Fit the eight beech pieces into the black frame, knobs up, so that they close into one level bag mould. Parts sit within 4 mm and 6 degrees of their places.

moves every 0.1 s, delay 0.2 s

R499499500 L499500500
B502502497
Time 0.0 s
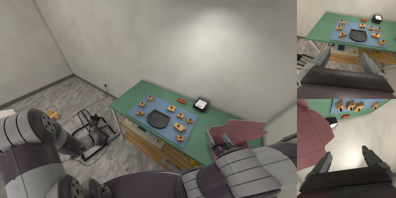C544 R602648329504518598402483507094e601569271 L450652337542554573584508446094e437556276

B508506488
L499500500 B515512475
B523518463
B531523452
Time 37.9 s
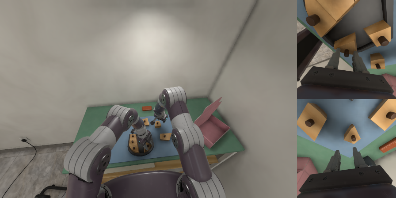C544 R534693383519594528417500556040e531581331 L505704332528594481558499581040e477589311

Re500502501 L498479504500497500500e497483499
L497476510500493500500
L495483525500484500500
R499499499 L492492540500475500500
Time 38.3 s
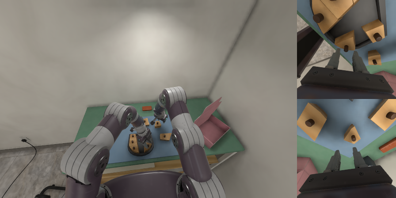C544 R534693383519594528417500556040e531581331 L505698334528594482556499583040e476585310

R494500499 L490497553499467499500
R489502498500501499500 L488499560500463499500
R483505498 L487501562500461499500
R480508498 L487501562501461500500
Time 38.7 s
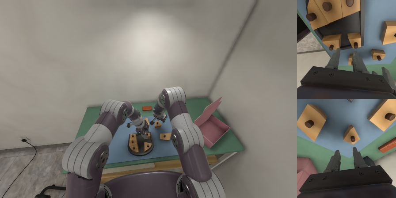C544 R532693383519594528417500556040e530581331 L501694352534594493520500598040e472584314

R484512499 L487502560501462500500
R490516501 L488502554501466500500
R497520503 L491502541501474500500
R502520504 L494501527501483500500
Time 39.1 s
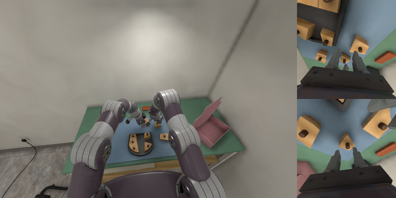C544 R526697383520594528418501557040e526585331 L496695377533594511467500594040e468592320

R503514503 L498500512502491500500
R502508501500500500460 L499499503
R501503499
hold
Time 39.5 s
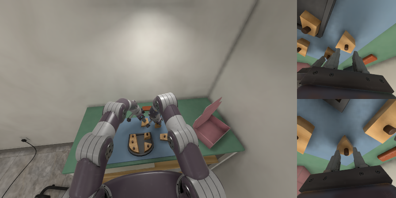C544 R526705384520594527418501557040e525592333 L493696387530594519447500585040e467597323

hold
R500498499
R500492499
R500482499501499500500
R499469497500497500500
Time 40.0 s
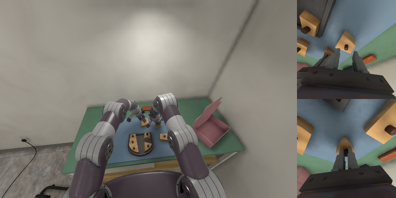C544 R526705384520594527418501557014e525593333 L493696387530593519447499585040e467597323

R497461494500494500500
R493465488500487500500
R489476481500479500500
R486487474500470500500
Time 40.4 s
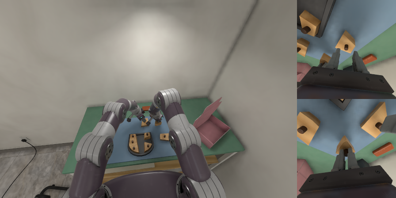C544 R525693383518594529414500551014e526583330 L493696387530593519447499585040e467597323

R483495469499464500500
R481499466499462500500
R480500464499462500500
R481501461499461500500
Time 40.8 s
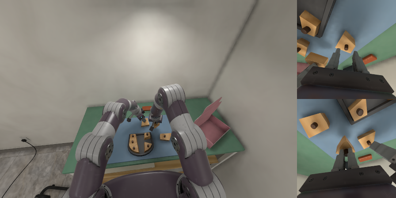C544 R518688372501594534400501502014e526572322 L493696387530593519447499585040e467597323

R481501460499460500500
R482500461499460500500
R482500463499461500500
R484501469500467500500
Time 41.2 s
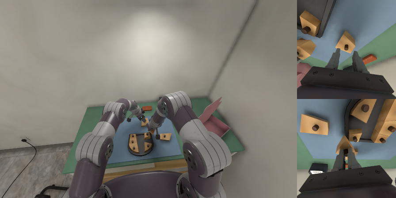C544 R510688357484594529415501448014e530573309 L493696387530593519447499585040e467597324

R488502476500474501500
R492507484500483501500 L500499499
R496511491500491500500
R498512496
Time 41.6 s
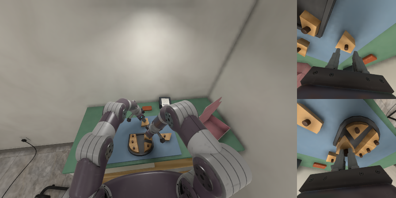C544 R505689347474594521439501421014e532575303 L493696387530593519447499585040e467597324

R500509498
hold
R500500499
hold
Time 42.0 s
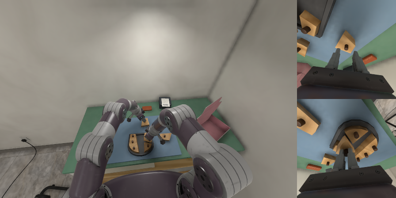C544 R504694345474594520443501418014e532579302 L493696387530593519447499585040e467597324

hold
R502502499
R503505499
R502510499501501501500
R500512500
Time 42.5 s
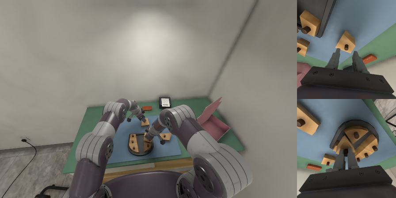C544 R504694346474594520443502418014e532580302 L493696387530593520447499585040e467597324

R500513499
R501513498
R501511498
R500508499500500500500
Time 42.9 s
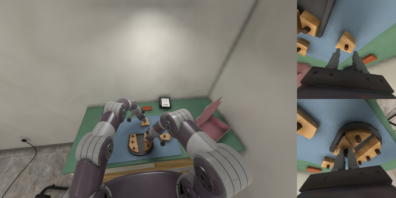C544 R504699346473594521442502418014e532585302 L493696387530593520447499585040e467597324

R500505500
R500504499
hold
hold
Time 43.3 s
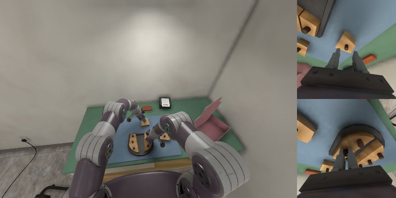C544 R505704346473594521443501418014e532589302 L493696387530593520447499585040e467597324

R500500499500500500526 L503507500
L506516502499500500500
L507521503
R500498500 L506519503
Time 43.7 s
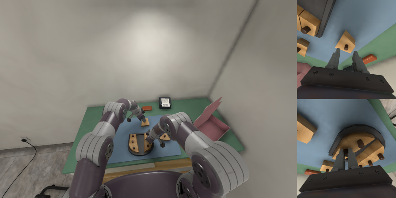C544 R505704346473594521442501418028e532590302 L494697388530593520447499585040e468598324

R500492499 L505514502
R500484499 L503508501501500499460
R503478499500504500500 L501503500
R507476501500509500500
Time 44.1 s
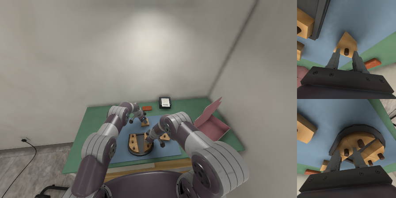C544 R505703346473594521442501418040e532589302 L496705389530594518447500585040e469606326

R516484503500519500500 L500500498
R525494505499528499500
R532499506499535499500
R535499506499540499500 L500499499
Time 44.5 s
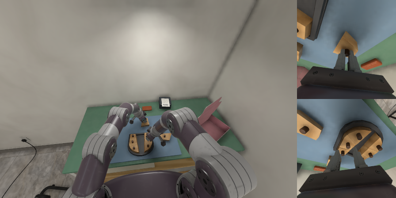C544 R508695347476594524432501427040e534581301 L497706390530593519447500585014e469608326

R537500505499542499500 L500492499
R537501504499542499500 L500481499
R535502503499539500500 L500467500500497500500
R532502502499536500500 L499459500500492500500
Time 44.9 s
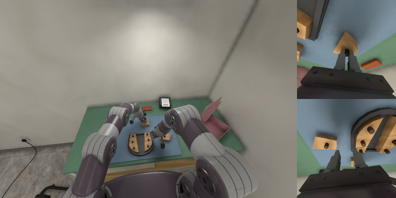C544 R522695349492595532404501474040e535578302 L497705389530593519447500585014e469607326

R524502502499527499500e503502510 L499464500500483500500
R515501500500517499500e502502506 L498476501499474501500e503484495
R507500500500508500500e501501503 L498488501499466501500
R503499499500503500500e500501502 L496494499500461500500
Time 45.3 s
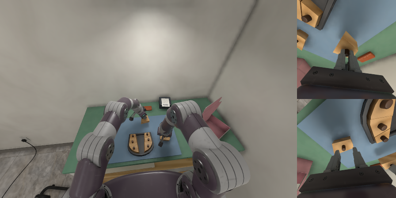C544 R536696351508595530403500526040e537578307 L496690390527593524433500574014e470592322

L495497490501460500500
R499500498 L493499479500460500500
L492499463500462500500
L490498450500464500500
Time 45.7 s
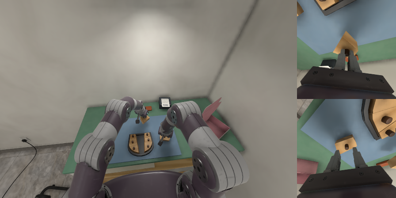C544 R537697351510595529405500531040e537579307 L495689388510594534404500528014e475587318

L488499440500466500500
L487500434499470501500
L488504440499477501500
L491510458499485500500
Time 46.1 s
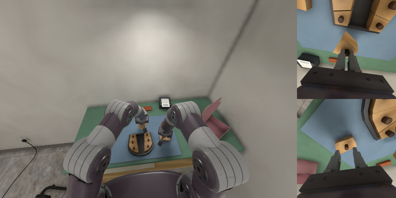C544 R537697351510595529405500530040e537579307 L491689370495593535401501484014e478581309

L494513477499493500500
L497512490
L499508496500499500500
hold
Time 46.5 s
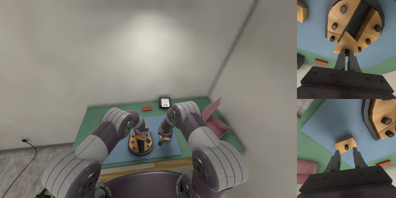C544 R537697351510595529405500530040e537579308 L488693353487594533408501462014e479581300

hold
hold
hold
L499502500
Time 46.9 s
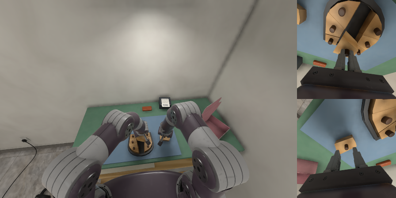C544 R537697351510595529405500530040e537579307 L488695352487594532408501461014e479583299

L499504500
L500508499
R500499499 L500511499
L500513499
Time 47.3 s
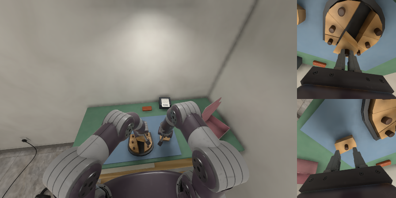C544 R537697351510595529405500530040e537579307 L488696352487594532408501461014e479584299

L500512499
L499511499
L500508500
L499505500
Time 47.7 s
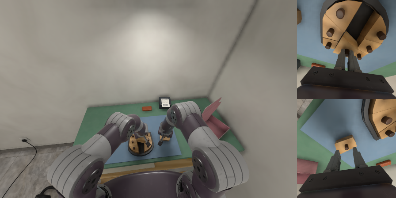C544 R537697351510595529405500530040e537579307 L488702352487594532408500461014e480588300

L499503499
L500501499
L500500499
hold
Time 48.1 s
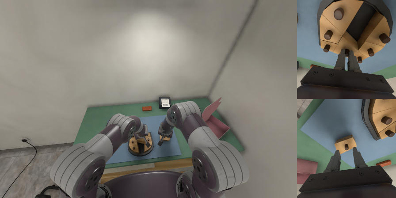C544 R537697351510595529405500530040e537579307 L488704352487594532408501461014e480591301

hold
R500507502 L500499499500500500526
R501516504
R502520505
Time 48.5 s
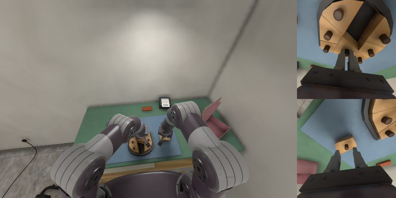C544 R537697351510595529405500530040e537579307 L488705352487594532408501461015e480591301

R502519505 L499499499
R501514504 L499494499
R500508502501500500460 L499487499
L495475497500499500500
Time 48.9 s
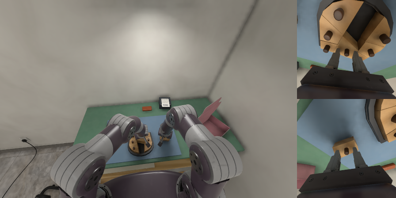C544 R538706354510595529405500530040e537586310 L488705352487594532408501461040e480591301

L488466493500497500500
L473461487500493500500
L457463481499489500500
L446472477498486500500
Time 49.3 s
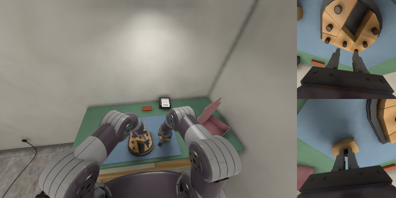C544 R538707354510595530405500530014e537589310 L485693351486594532409501458040e478583298

R500498499 L441482475498484500500
R500492500 L441491474498484500500
R499483499 L444497474499485501500
R498470499500498500500 L457500479499488501500
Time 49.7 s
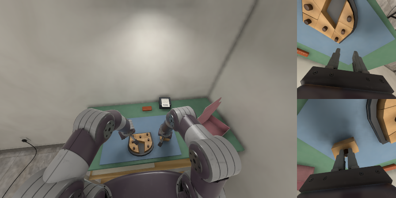C544 R538707354510595530405500530014e538589310 L463683342481594528419501441040e466571290

R495461498500495500500 L471500485499491501500
R490464496499488500500 L485499492
R483475492499481500500
R474487489500473500500
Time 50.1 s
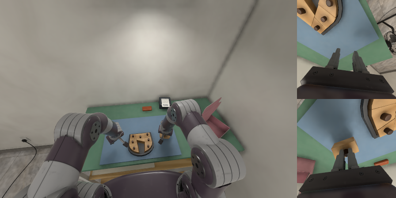C544 R536692354507595530402500522014e538575309 L446683334477595523429500429040e458569286

R468495486500467500500 L500499499
R464499483500463500500
R463499482500461500500
R462499482500460500500
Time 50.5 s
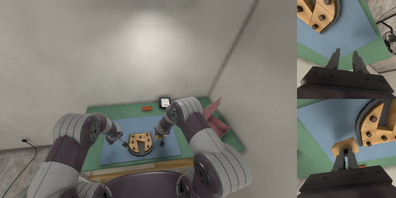C544 R525689349496595531401501485014e536572305 L446683334477595523429500429040e457569286

R462499482499460500500
R463499482499460501500e490501500 Le500500499
R464499482500460501500e489502501
R465499482500461501500
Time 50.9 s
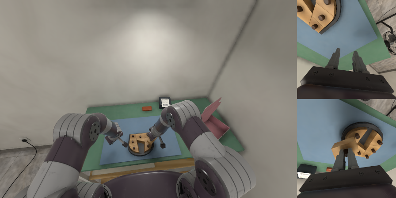C544 R510689343481595523425502434014e532572301 L446683334477595523429500429040e458569286

R467499482500464500500
R473501485500471500500
R480503489500478501500
R489507493500486501500
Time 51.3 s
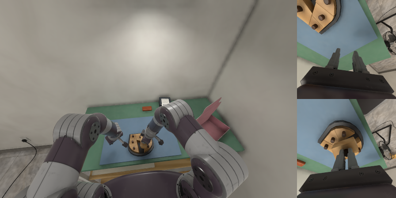C544 R495690335472596509473501404014e526573302 L446683334477595523429500429040e458569286

R495511495500493500500
R498511498
R500508499
R501503499
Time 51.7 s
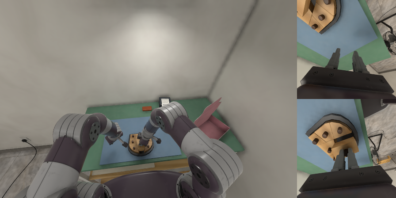C544 R491693333471596505486501401014e524577303 L446683334477595523429500429040e458569286

hold
hold
R501502499
R501505499500499501500
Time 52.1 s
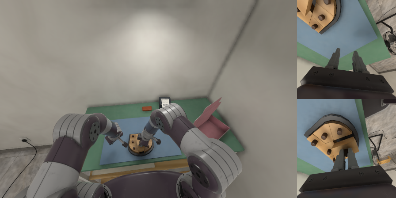C544 R491695333471595505486501401014e524579303 L446683334477595523429500429040e458569286

R501510499
R501513499
R501514499
R500512499
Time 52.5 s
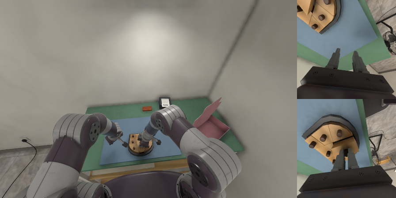C544 R491699333470595505487501401014e524581304 L446683334477595523429500429040e458569286

R501510498
R501508498
R501506499
R501504499
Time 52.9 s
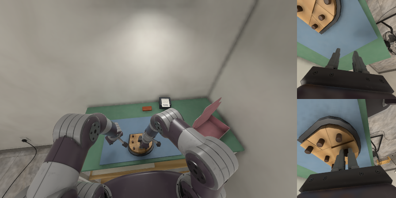C544 R492704333470595505487501401014e524586304 L446683334477595523429500429040e458569285

hold
hold
R501501499500500500526
hold
hold
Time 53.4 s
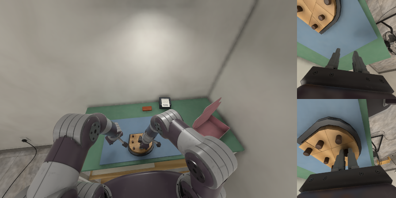C544 R492705333470595505487501401014e524588304 L446683334477595523429500429040e458569286

hold
R500498499
R500493499
R501484500500501500500
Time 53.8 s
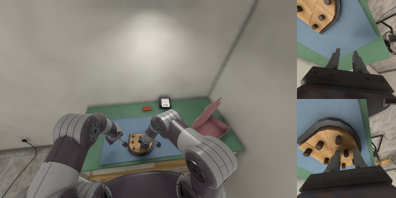C544 R492706333470595505487501401040e524589304 L446683334477595523429500429040e458569286

R508471502500503500500
R518461504500507500500
R538459509500515501500
R556463514500522501500
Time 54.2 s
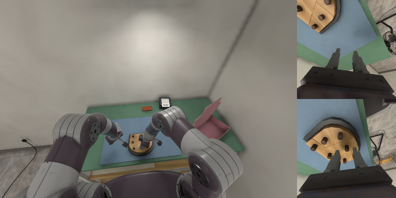C544 R494697334470595506484501401040e525583303 L446683334477595523429500429040e458569285

R567474517499526501500
R567487517499527500500
R555495514500522500500
R538499509500516500500
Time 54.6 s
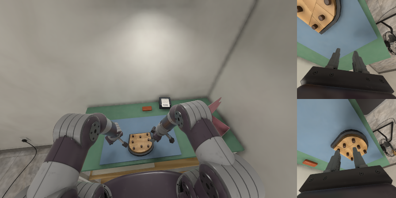C544 R517684340471594515454500411040e538570299 L446683334477595523429500429040e457569286

R521500504500509499500
hold
hold
hold
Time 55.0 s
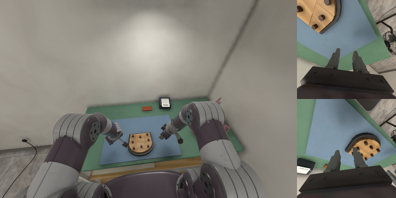C544 R530683343474594520437500422040e547569298 L446683334477595523429500429040e457569286

hold
hold
hold
hold
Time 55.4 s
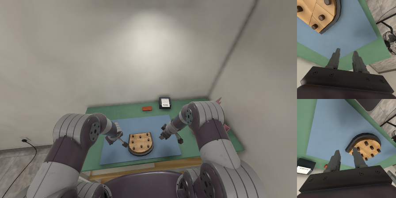C544 R531683343475595520438500422040e547569298 L446683334477595523429500429040e457569286

hold
hold
hold
hold
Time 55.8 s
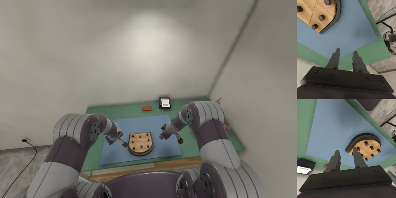C544 R531683343475595520438500422040e547569298 L446683334477595523429500429040e457569286

hold
hold
hold
hold
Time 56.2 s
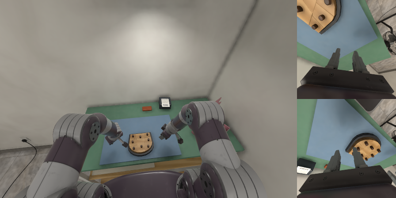C544 R531683343475595520438500422040e547569298 L446683334477595523429500429040e457569286

done
